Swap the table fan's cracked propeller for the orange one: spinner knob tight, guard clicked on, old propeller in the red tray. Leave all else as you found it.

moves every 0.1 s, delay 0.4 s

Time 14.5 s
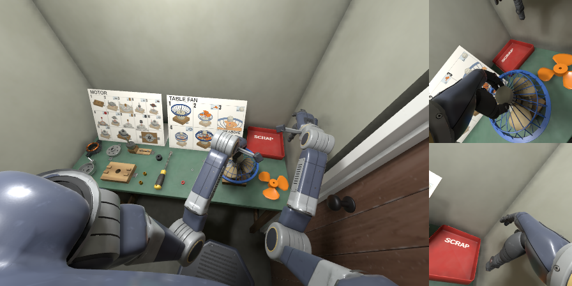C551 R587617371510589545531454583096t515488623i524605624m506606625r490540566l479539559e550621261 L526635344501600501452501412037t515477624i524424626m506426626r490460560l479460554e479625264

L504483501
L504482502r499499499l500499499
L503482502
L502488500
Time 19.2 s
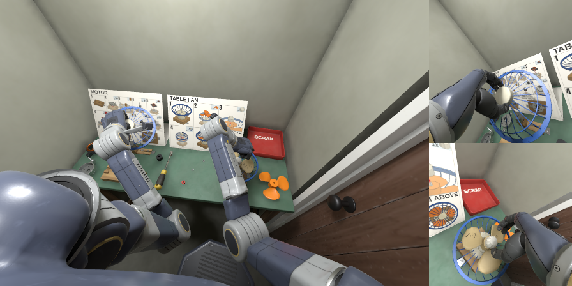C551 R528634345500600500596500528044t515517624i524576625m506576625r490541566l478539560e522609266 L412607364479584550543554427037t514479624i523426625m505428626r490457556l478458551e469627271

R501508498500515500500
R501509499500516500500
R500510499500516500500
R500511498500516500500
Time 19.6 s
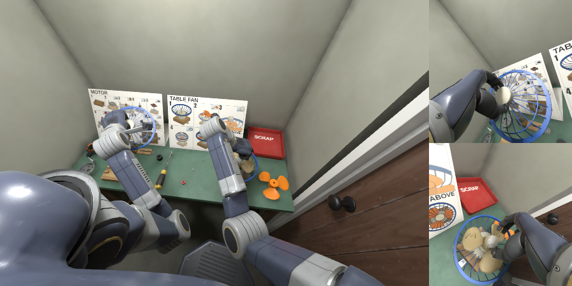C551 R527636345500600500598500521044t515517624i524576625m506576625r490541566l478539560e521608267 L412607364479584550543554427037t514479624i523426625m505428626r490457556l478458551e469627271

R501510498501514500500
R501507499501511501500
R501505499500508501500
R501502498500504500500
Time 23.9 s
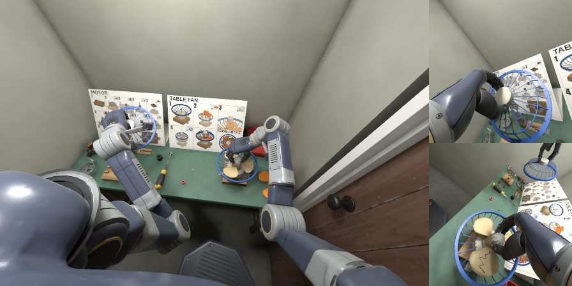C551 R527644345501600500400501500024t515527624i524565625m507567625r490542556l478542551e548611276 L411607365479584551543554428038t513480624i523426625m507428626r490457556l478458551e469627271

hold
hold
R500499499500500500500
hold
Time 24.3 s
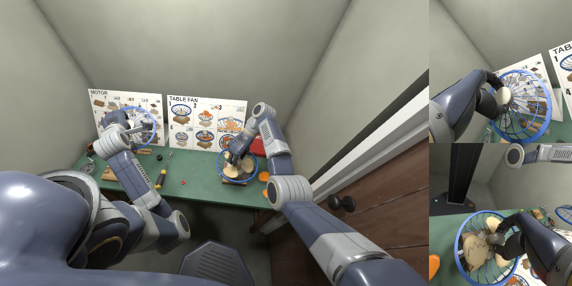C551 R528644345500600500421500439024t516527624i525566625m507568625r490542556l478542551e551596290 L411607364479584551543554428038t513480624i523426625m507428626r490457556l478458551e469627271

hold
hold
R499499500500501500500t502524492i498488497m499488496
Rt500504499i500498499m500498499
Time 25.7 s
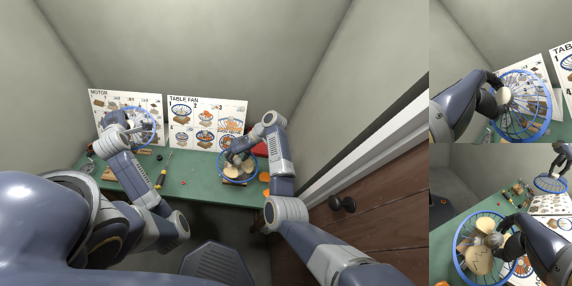C551 R527644345500600500400500497041t515519624i524574625m507575625r490540558l478540553e550609278 L411607364480584550543554428038t514480624i523426625m507428626r490457556l478458551e469627270

R500500499500552500500r500500502l500500502
R500500498500552500500r500500502
R500499499500552500500r500500502l500500502
R500499499500552499500r500500502
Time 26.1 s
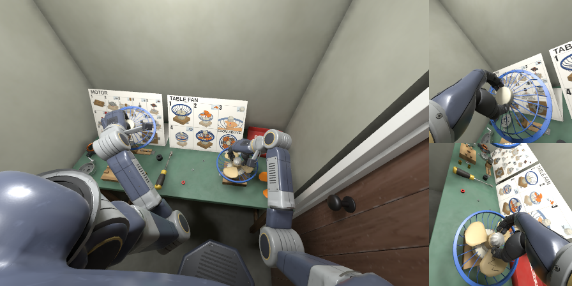C551 R528644345500600500429501570040t515519624i524574625m507574625r490540563l478539557e546621261 L411607364480584551543554428038t515480624i523426625m507428625r490457556l478458551e469627271

R499500499500553499500l501500501
R499500499500553499500
R500499499500553499500
R500499499500553499500e468478526
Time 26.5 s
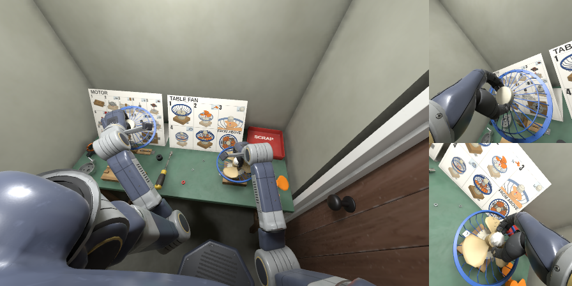C551 R528644345499600500500500600040t515519624i524574625m507574625r490540565l478539559e542625250 L411607364480584551543554428038t517480624i523426625m507428625r490457556l478458551e469627271

R499499499499553500500 Lt503457482m499520492
R499499499499553500500
R501498499499553499500
R501498498499549499500
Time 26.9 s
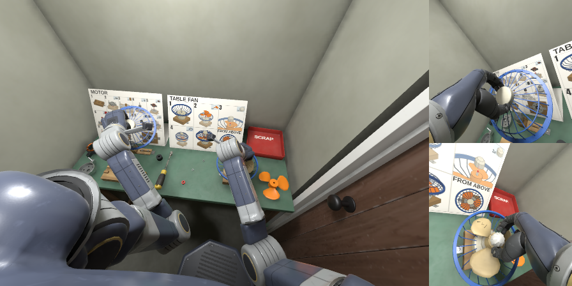C551 R528644345499600501572500570040t515519624i524574625m507574625r490540566l479539559e534621254 L412607364480584551543554428038t517480624i523426625m507428625r490457556l478458551e469627271

R500498498500530500500
R500498498500510500500
hold
hold
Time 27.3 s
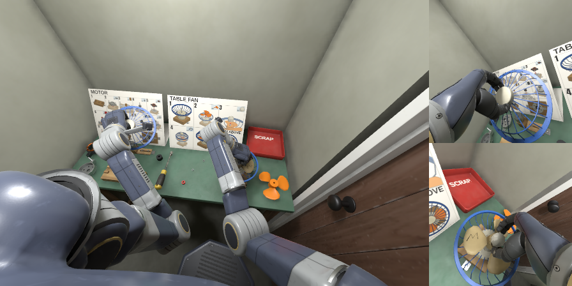C551 R528644345500600500600500497040t515519624i524574625m507574625r490540566l479539559e522607268 L412607364480584551543554428038t516480624i523426625m507428625r490457556l478458551e469627271

hold
Lt503457483
Rt500504500i500496500m500496500
Rt500505500i500495500m500495500
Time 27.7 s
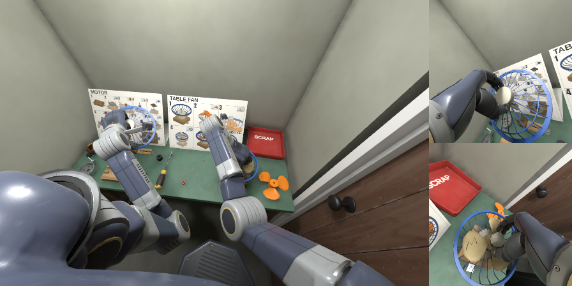C551 R528644345500600500598500480040t515519624i524574625m507574625r490540566l479539559e520601274 L412607364480584551543554428038t516480624i523426625m507428625r490457556l478458551e469627271

R501499498500499500500i500495500m500495500
Rt500504500i500495500m500495500
R501500499500499500500t500503500i500495500m500495500
R501500499500498500500t500499500i500499500m500499500
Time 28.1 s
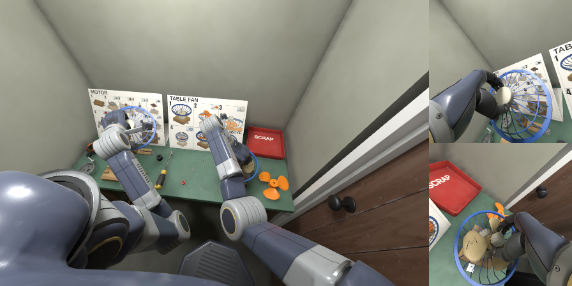C551 R528644345500600500598500480036t515521624i524572625m507572625r490540566l479539559e520600274 L412607364480584550543554428038t515480624i523426625m507428625r490457556l478458551e469627270

R500499499500495500500t500509498i499496499m500496498r500500499l500500499
R500500499500477501500t501519495i498492498m499492497r500500497l500500497
R501500499500458501500t502525492i498488496m499488495
R501500498501449500500r500500497
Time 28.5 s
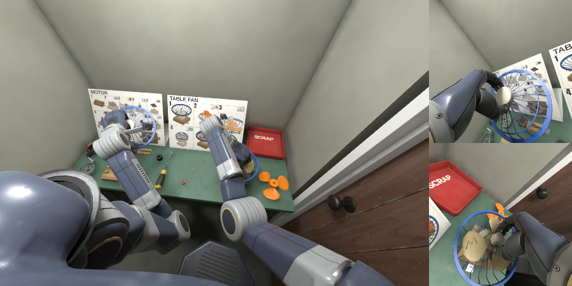C551 R528644345500600500598500482029t515524624i524568626m507568626r490540566l479539559e520601274 L412607364480584551543554428038t515480624i523426625m507428625r490457556l478458551e469627271

R501500498501448500500t502524492i499488496m500487495r500500497l501501498
R501499499500448500500m500488496l501501498
R501500499500447500500r500500497l501501498e525521473
R501500499501447500500t501524492i498488497r500500497l500500498
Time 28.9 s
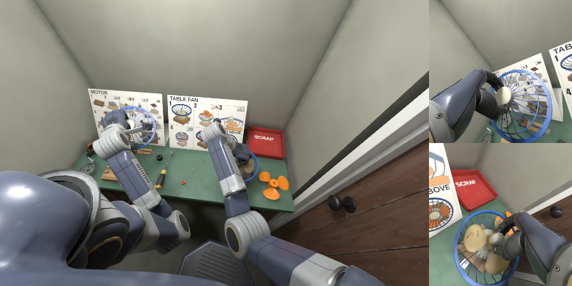C551 R528644345500600500597500525026t516526624i523567625m506568625r490540563l479539557e523609267 L412607364480584550543554428038t515480624i523426625m507428625r490457556l478458551e469627271

R501499499501448500500
R501500499500448500500t500524492r500501497l500500498
R501500499500448500500
R501500499500447500500
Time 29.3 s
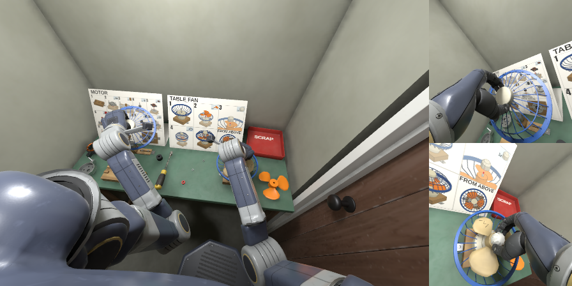C551 R527644345500600500549500587025t516527624i524566625m505567625r490540560l479540554e534621253 L412607364480584551543554428038t515480624i523426625m507428625r490457556l478458551e469627271

R501500500500447500500r500501499l500501499
R501499500500447501500 Lt503457483i498523494
R501499500500447501500e506483538
R501499500500448500500t500524492r499502499l500501499
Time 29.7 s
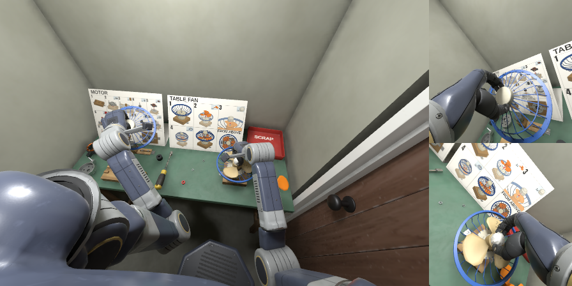C551 R528644345501600500473500596025t516527624i524567625m505567625r490541557l479540552e542625250 L412607364480584551543554428038t515480624i523426625m507428625r490457556l478458551e469627271

R500499500499448500500
R500499500499447500500
R501499499499447500500
R500499499499447500500
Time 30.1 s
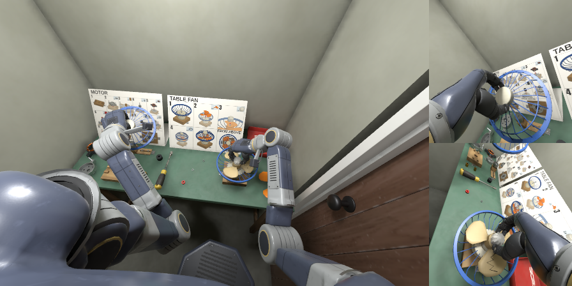C551 R528644345501600501412500548025t516526624i524566625m505567625r490541557l478541551e546620262 L411607364480584551543554428038t514480624i524427625m507428626r490457556l478458551e469627271

R501499499499451500500
R501498499499470500500
R501498499499489500500t498524492
hold
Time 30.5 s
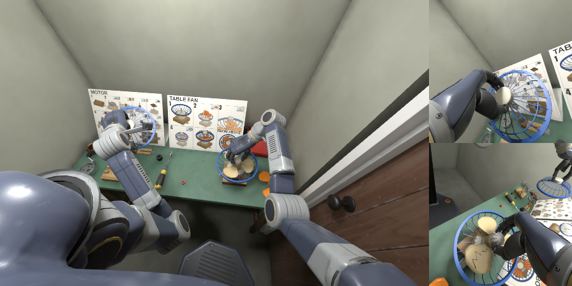C551 R527644345500600501404501471025t516526624i524566625m505567625r490543556l478542551e550608280 L411607364479584551543554428038t513480624i524427625m507428626r490457556l478458551e469627271

hold
hold
hold
R500499499500501499500t499512497i499494498m500494498 Lt506457483m499521492
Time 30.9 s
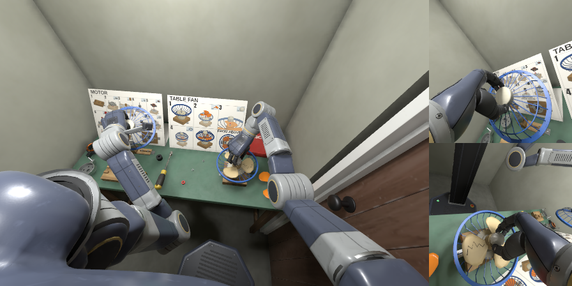C551 R528644345499600500422500438025t516526624i524567625m505567625r490543556l478542551e551596290 L411607364480584551543554428038t513480624i524427625m507428626r490457556l478458551e469627271

Rt501500500i500499500m500499500
Rt500498500i500501500m500501500
R500499499500505500500t500498500i500503500m500503500
R501499499500523500500t499497500i500504500m500504500
R501499498499543500500t499496500i499505500m500505500r500499502l500499501
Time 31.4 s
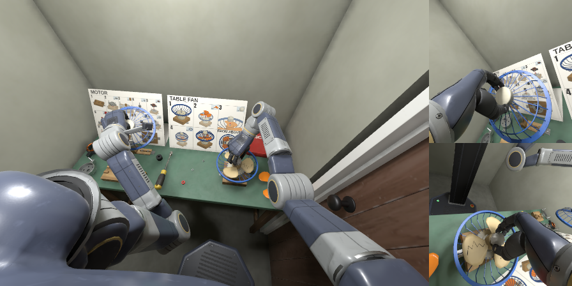C551 R527644345500600500422500438026t516526624i524567625m505567625r490543556l478542551e551596290 L411607364480584551543554428037t513480624i524427625m507428626r490457556l478458551e469627271

R501500497499551500500r501497503l501497503e491537464
R501499497500552500500m501502500r500499505l500499504
R501499498500552500500r500499503l501498504
R501499499500552500500r500501505l501499506
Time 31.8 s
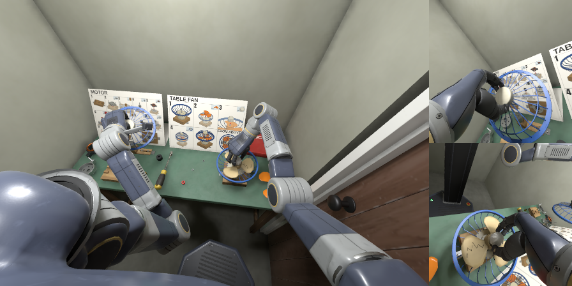C551 R527644345500600501413500451032t516523624i524570625m505570625r490543556l478542551e552600286 L411607364480584550543554428037t514480624i524426625m506428626r490457556l478458551e469627270

R500500499500552500500r500499505
R500500499500553500500r500499505l500500503
R500499499500553500500r500500502 Lt507457483i497523493
R500499499500552500500r500500501
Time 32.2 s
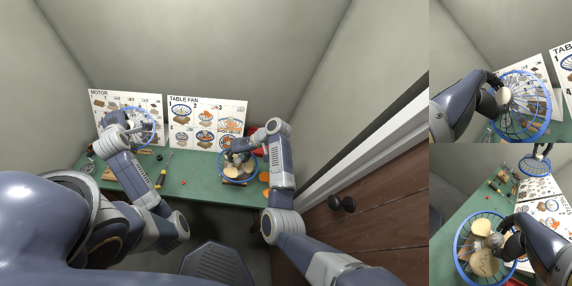C551 R527644345500600500404500527039t515520624i523574626m506574625r490541560l478540555e547616269 L411607364480584551543554428037t514480624i524426625m506428626r490457556l478458551e469627270

R499499499500552500500
R499500499500552500500e483499495
R500500499500552499500
R499500499499553499500
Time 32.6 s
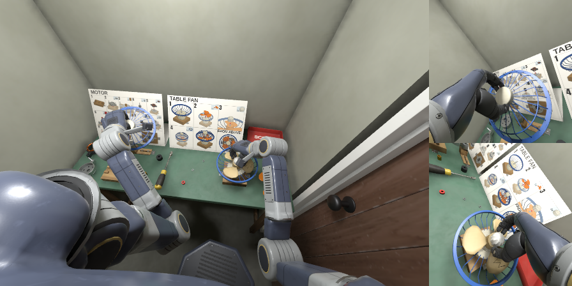C551 R528644345500600500453500588039t515520624i523574626m506574625r490540566l478539559e544624253 L411608364480584550543554428038t514480624i524426625m506428626r490457556l478458551e469627271

R499499499499553499500
R500499499500553499500
R500499499500553499500
R500499498499553500500
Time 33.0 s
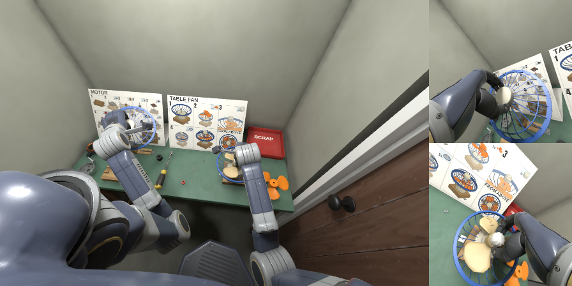C551 R528644345499600500529500596039t515520624i523574626m506574625r490540566l478539559e538624250 L412607364480584551543554428038t515480624i523426625m506428625r490457556l478458551e469627271

R500498498499553500500
R500498499499549500500
R500497499499530499500
hold
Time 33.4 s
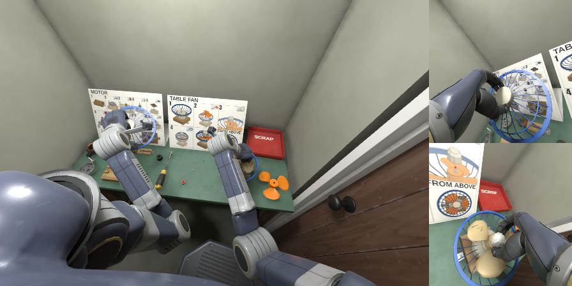C551 R528644345500600501589500545039t515520624i523574626m506574625r490540566l478539559e527615260 L412607364480584551543554428038t515480624i523426625m506428625r490457556l478458551e469627271

R502499497500501500500
hold
Lt504457483
hold
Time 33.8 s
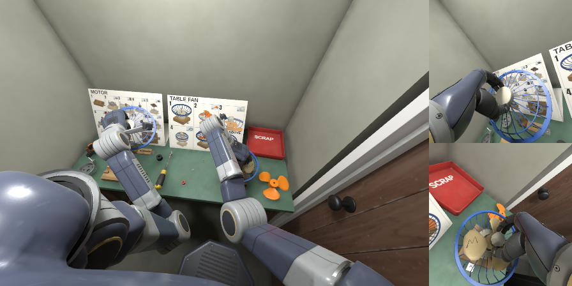C551 R528644345500600500598500481039t515520624i523574626m506574625r490540566l478539559e520601274 L412607364480584550543554428038t515480624i523426625m506428625r490457556l478458551e469627270

R500499500t500504500i500495500m500496500
Rm500495500
Rt500504500i500495500m500495500
R501500498500499501500t500504500i500494500m500495500
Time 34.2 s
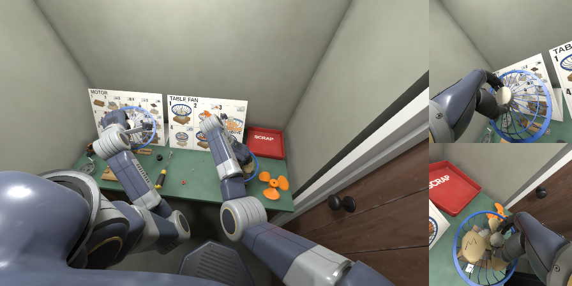C551 R528644345501600500598499480039t515520624i523574626m506574625r490540566l478539559e520601274 L412607364480584551543554428038t515480624i523426625m506428625r490457556l478458551e469627271

Ri500494500m500498500
R500499498501498500500t500504499i500497499m500498499
R500500499500495500500t501514497i499494498m500494498r500500498l501500498
R500500499500477500500t501523493i498489496m499489495r500500497
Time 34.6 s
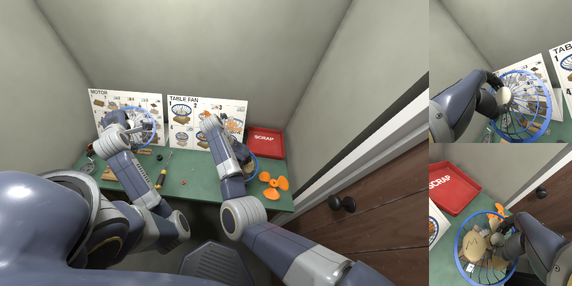C551 R528643345501600500598499480031t516523624i523569626m506569625r490540566l478539559e520600274 L412607364480584551543554428038t515480624i523426625m506428625r490457556l478458551e469627271

R501500499500458500500t501524492i498487496m499488495l501501497
R501499498501449500500t502524492i499486496m500487495r500500497
R501499499501448500500m500488496r500500497l501500498e522532465
R501499499500448500500l500500498
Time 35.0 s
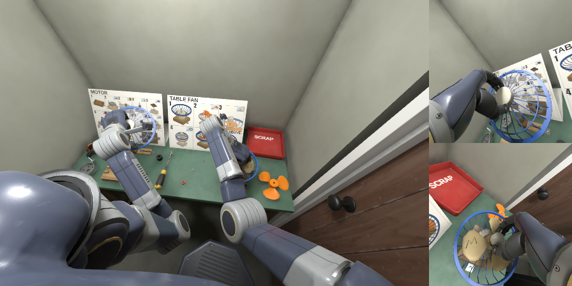C551 R528644345500600500599500485028t516525624i524568626m506568625r490540565l478539559e520602273 L412607364480584551543554428038t515480624i523426625m506428625r490457556l478458551e469627271

R501499499500447500500r500500497l500500498
R501500499500447500500
R500500499500448500500t501524492r500501497l500501498
R500500499501448500500
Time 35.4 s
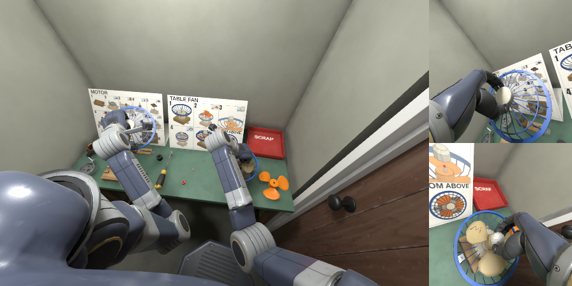C551 R528644345500600500585500552026t516526624i524567625m506567625r490540562l479540556e527616259 L412607364480584551543554428038t515480624i523426625m506428625r490457556l478458551e469627271

R501500499501448500500
R501499499500447500500r500501498l500501498
R500499499500447500500
R500499499500447501500
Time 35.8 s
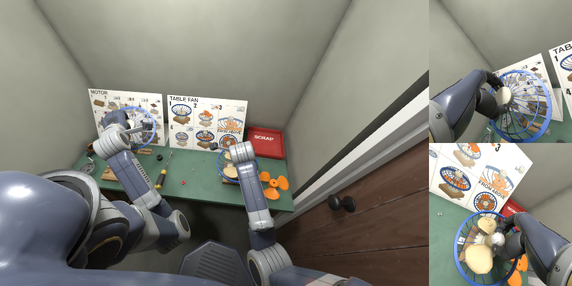C551 R527643345500600499522501598025t516526624i525566625m506567625r490540559l479540553e539624250 L412607364480584551543554428038t515480624i523426625m506428625r490457556l478458551e469627271

R500499499500447501500t500524492i497487496r499502499e505483538
R500499500500447500500
R500499499500447500500
R500499499499447500500
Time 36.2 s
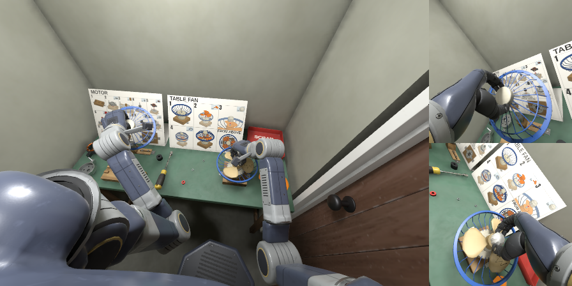C551 R528643345501600500446500584025t517526624i525566625m506566625r490542556l478541551e544623255 L412607364480584551543554428038t515480624i523426625m506428625r490457556l478458551e469627271

R500499500499447500500
R500499499499447500500
R501498499500451500500
R501498499499470500500t497524492m500490496
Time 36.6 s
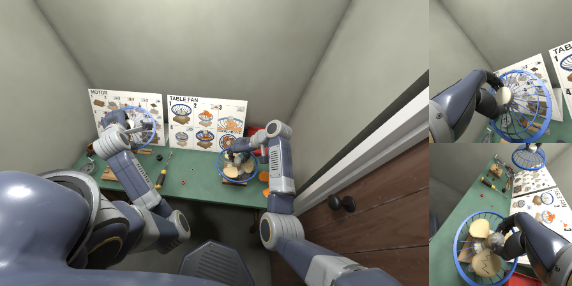C551 R527643345500600501402500520025t517526624i524566625m506566625r490543556l478542551e548615271 L411607364480584551543554428038t515480624i523426625m506428625r490457556l478458551e469627271

hold
R501498499500498499500
hold
hold
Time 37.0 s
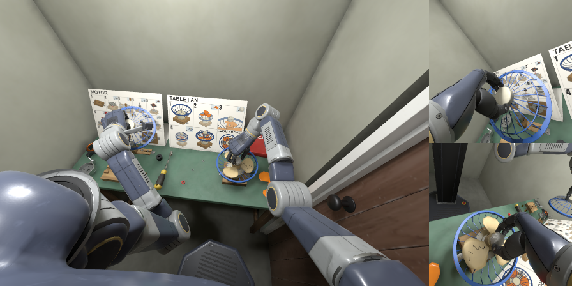C551 R527643345500600501416500445025t518526624i524567625m506566625r490543556l478542551e551599288 L411607364479584551543554428038t515480624i523426625m506428625r490457556l478458551e469627271

hold
Rt499512497i499493498m500494498
R500499499500501500500t500499500i500499500m500499500
Rt500498500i500501500m500501500
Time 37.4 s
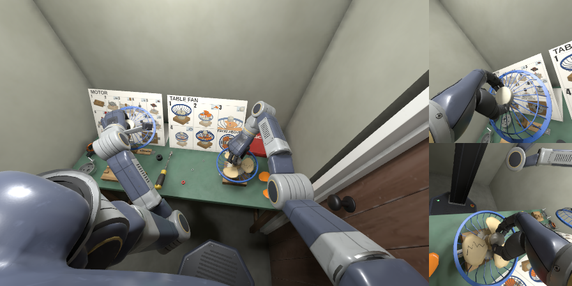C551 R527643345500600501422500438025t517526624i524567625m505566625r490543556l478542551e551596290 L411607364480584551543554428038t515480624i523426625m506428625r490457556l478458551e469627271

R500499499499505499500t499498500i500503500m500503500
R500499499499523499500t499497500i500504500m500504500
R501499498500542500500t499496500i499505500m500505500r500499502l500499501
R502500497500551500500r501496504l501497503e491539463
R501499497500552500500t499498500i500502500m501503500r500499505l501498505 Lt503457483i498523493m500520493
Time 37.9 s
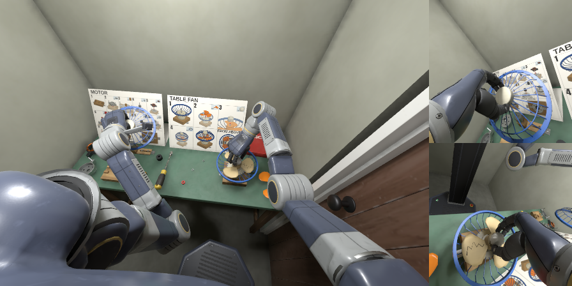C551 R527643345499600501421500439029t517524624i524569626m505568625r490543556l478542551e551597290 L411607364480584551543554428038t515480624i523426625m506428625r490457556l478458551e469627271

R500499498500552500500r500499503
R500500498500553500500r500501505
R500500499500553500500l500501503
R500499499500552500500
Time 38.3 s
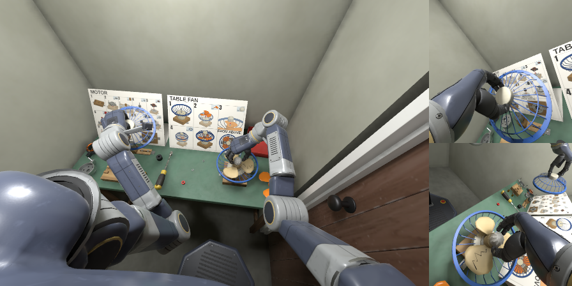C551 R527643345500600500400500498038t516520624i524574626m505573625r490541558l478539553e550609278 L411607364480584550543554428038t515480624i523426625m506428625r490457556l478458551e469627270

R500499499500552500500r500500502l500500503 Lt508458483m499522492
R500500499500552500500
R500499499500552500500r500499501
R499499499500552500500r500499501e483498494
